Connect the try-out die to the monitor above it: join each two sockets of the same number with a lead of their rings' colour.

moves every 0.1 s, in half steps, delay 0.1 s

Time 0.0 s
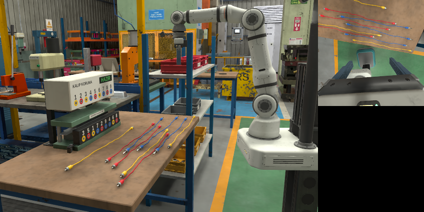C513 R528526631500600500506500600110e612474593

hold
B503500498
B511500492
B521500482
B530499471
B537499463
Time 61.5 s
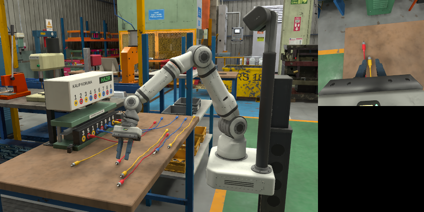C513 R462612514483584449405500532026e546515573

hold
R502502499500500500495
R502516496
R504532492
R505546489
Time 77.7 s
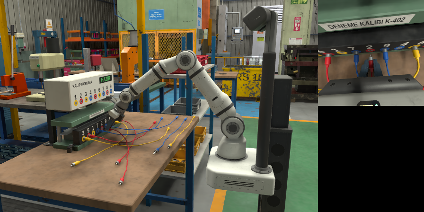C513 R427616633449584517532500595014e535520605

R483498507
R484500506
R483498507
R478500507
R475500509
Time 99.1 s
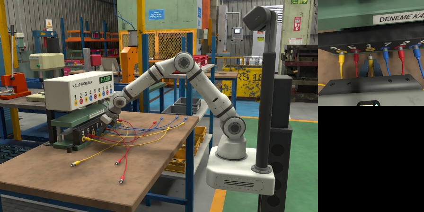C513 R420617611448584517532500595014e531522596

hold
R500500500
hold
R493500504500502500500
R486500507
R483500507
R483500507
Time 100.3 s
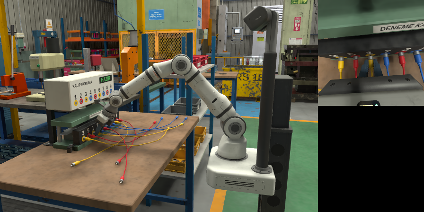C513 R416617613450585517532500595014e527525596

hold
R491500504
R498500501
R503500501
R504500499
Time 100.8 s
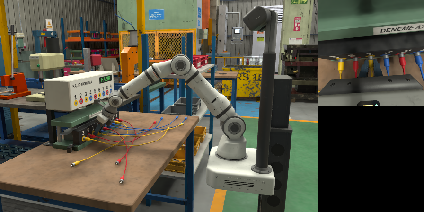C513 R415617613449584518533500595014e527525596

R504500499500500500500
hold
hold
R504500499500500500512
hold
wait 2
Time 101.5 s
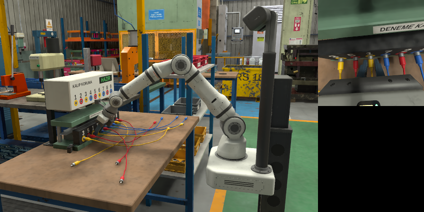C513 R415617613448584518532500595025e528525596

hold
hold
R508490497
R520476494
R534458494500502500500
R549448498500506500500
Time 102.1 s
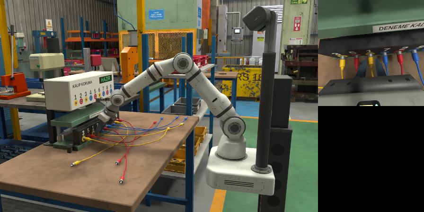C513 R418614612448584518533500595026e530523596

R565454514500516500500
R579472539499528498500
R585488559501536497500
R587494565502538499500
R588496564500538500500
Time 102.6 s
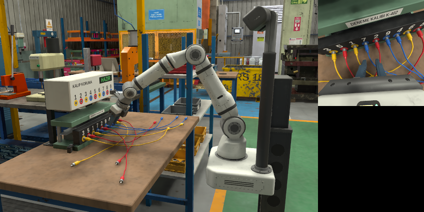C513 R438606621454584529552500585026e545513596

R589496565500540500500
R588496564502540499500
R588498564501540497500
R588500564499540498500
R588502564500540500500
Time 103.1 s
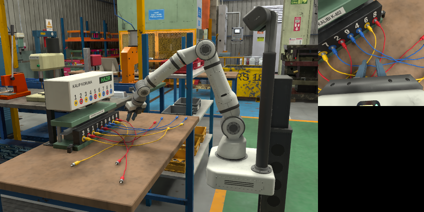C513 R459605636465584542577500564026e558507598

R589502561502538499500
R589506561502538499500
R589508561500540500500
R589510561500540500500
R591510560501538497500
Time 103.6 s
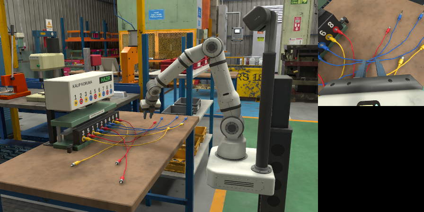C513 R483606653482584551595501532026e567505600

R591510560501538497500
R591510560500540500500
R589510558500540500500
R589512558502538499500
R589512558502538499500
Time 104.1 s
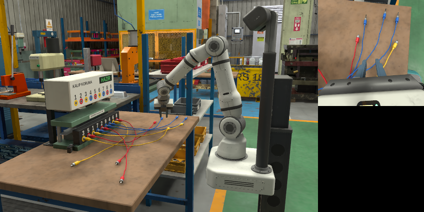C513 R510609670503584554600500493026e572504603

R587510558500538500500
R582510554499536498500
R571508544501530497500
R550506532502522499500
R529502519500514500500
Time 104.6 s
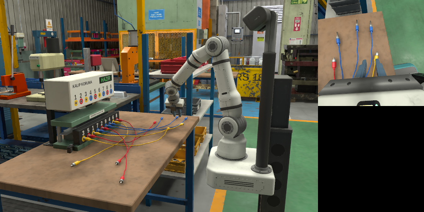C513 R531612684520584550593500462026e574504608

R513500508
hold
hold
hold
hold
R503510501500506500495
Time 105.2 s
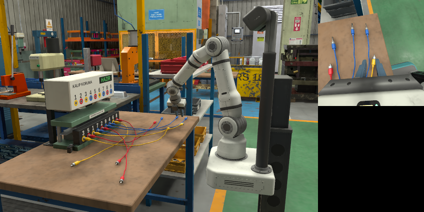C513 R534612686522584549591500459026e574504609

R507520503500514500500
R509528506500520500500
R511532505500522500500
R511534505500524500500
R511536505500522500500
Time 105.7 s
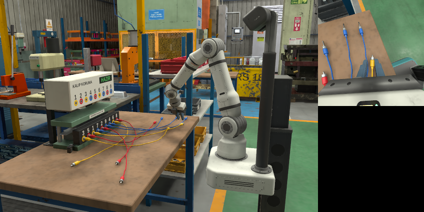C513 R536619687530584545584500445021e569506613

R507534503500514500500
R504528499
R503516498
R505506497
R504500495
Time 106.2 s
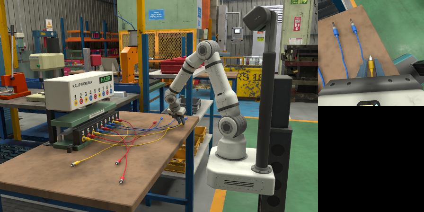C513 R537626687534584543579500438021e564509618

R504500495
R503506498
R502514499
R500512500
hold
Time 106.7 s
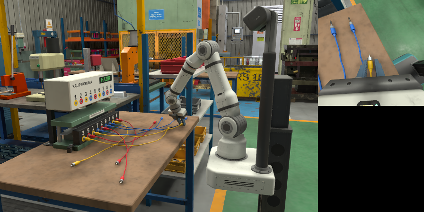C513 R538627686533584543579500438021e564509619

hold
R500502500500500500479
hold
hold
hold
hold
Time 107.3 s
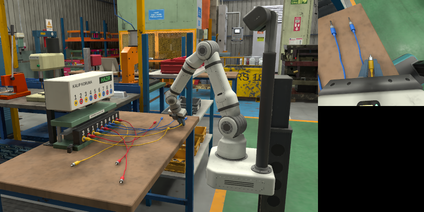C513 R538627686533584543579500438014e564509619

hold
R497484499
R492462496
R482440488500496500500
R471428481500490500500
R454426468500480500500
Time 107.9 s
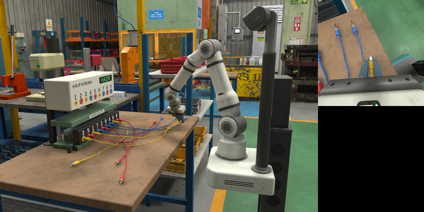C513 R536620685533584543579500439014e567507615

R441430455500470500500
R432432449500466500500
R429434449500466500500
R429434449500464500500
R429434449500464500500
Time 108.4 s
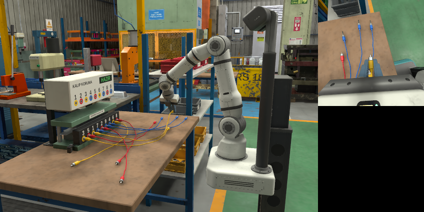C513 R521601674521584551592500462014e575503603

R431434447500466500500
R431436447498466501500
R430434446498464501500
R430434446500464500500
R428436447500464500500
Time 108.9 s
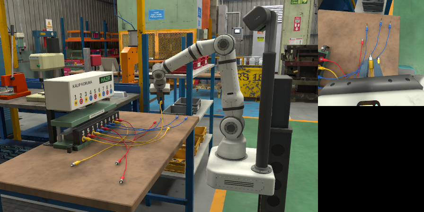C513 R502584659503584554600500494014e581502596

R427440445500464500500
R424446440498464501500
R422452437498464501500
R419460436500462500500
R418468435500462500500
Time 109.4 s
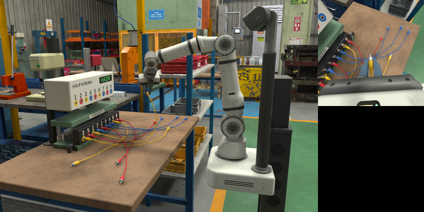C513 R484569645487584553597500524014e580502594

R416476431498462501500
R414484430499464503500
R413492428501464502500
R413498428500464500500
R413502428498464501500
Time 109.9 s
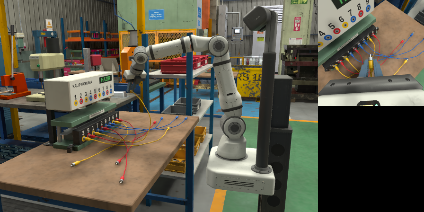C513 R459562625469584545582500558014e570504593

R413504428498464501500
R413504428498464501500
R413504428500464500500
R415504427501464502500
R415504427499464503500
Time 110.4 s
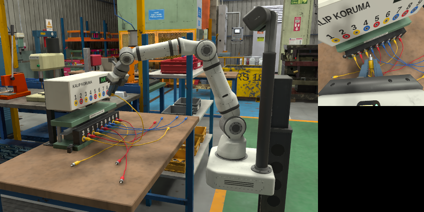C513 R438563607457584533561500579014e554509590

R418508432498466501500
R422514441498470501500
R434528467500480500500
R451538492
R464532507
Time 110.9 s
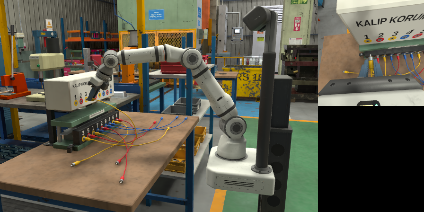C513 R415567590449584518533500594014e537518587

R473516511499500503500
R486504507
R495500503
hold
hold
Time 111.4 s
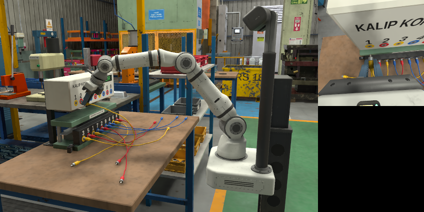C513 R408571591448584518533500594014e531522587

R491500504
R480500506
R476500507
R477500508
R479498509500498500500
